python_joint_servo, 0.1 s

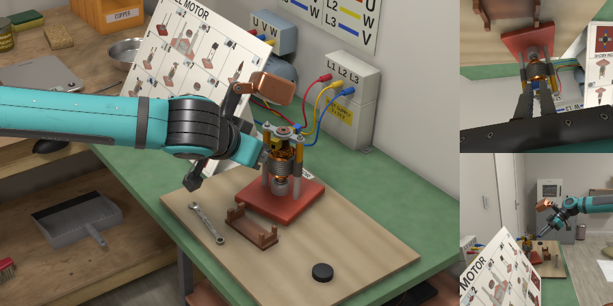R joints 19 -16 114 46 52 -68, 622 -61 163, 68 37 -64, -48 88 -1, 12. Camera 175 -961 853, 33 76 -56, 92 -40 0
arm.servo_j([0.335, -0.273, 1.996, 0.802, 0.912, -1.179])
arm.gripper.move(0.012)

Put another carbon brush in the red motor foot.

arm.servo_j([0.316, -0.262, 1.990, 0.796, 0.893, -1.167])
arm.gripper.move(0.000)
